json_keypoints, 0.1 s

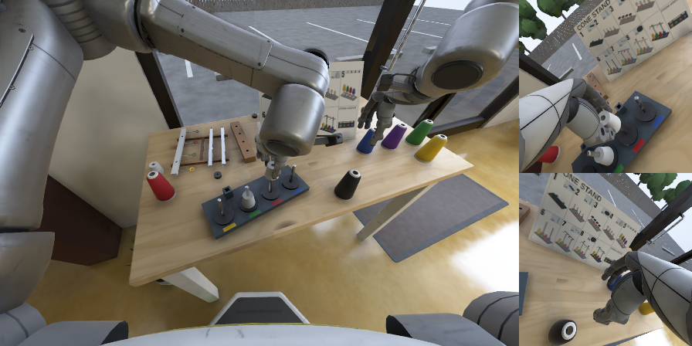R 523 -303 203, 0 -1 -100, 98 -17 0, 60, tips 12 12 134, 26 89 136, 7 89 135, -11 43 71. L 457 -45 136, 1 0 -100, -98 -20 -1, 28, tips 15 -27 134, 26 -70 136, 7 -72 135, -11 -46 60. Base. Camera 133 -3 476, 67 -1 -74, -2 -100 0
{"right": {"points": [522.3, -302.0, 322.6, 483.1, -295.8, 202.4, 562.3, -309.9, 202.8], "thumb": [12.3, 12.3, 134.1], "index": [25.6, 89.1, 135.8], "middle": [6.9, 88.7, 135.0], "ring": [-10.6, 43.3, 71.0]}, "left": {"points": [455.8, -44.7, 255.8, 433.3, -49.5, 135.6, 480.3, -39.9, 136.0], "thumb": [14.7, -26.9, 134.0], "index": [25.7, -69.9, 135.9], "middle": [7.0, -72.2, 134.9], "ring": [-10.8, -46.5, 60.4]}, "base": [0.0, 0.0, 0.000]}

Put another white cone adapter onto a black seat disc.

{"right": {"points": [522.5, -301.9, 322.5, 483.2, -295.9, 202.3, 562.5, -309.9, 202.7], "thumb": [12.2, 12.9, 134.1], "index": [25.6, 89.3, 135.8], "middle": [6.8, 88.8, 135.0], "ring": [-10.7, 43.3, 71.1]}, "left": {"points": [455.9, -44.7, 248.0, 440.6, -48.0, 127.9, 473.1, -41.3, 128.1], "thumb": [15.6, -35.7, 132.2], "index": [24.7, -64.1, 133.7], "middle": [6.9, -69.5, 134.0], "ring": [-10.8, -46.8, 60.9]}}
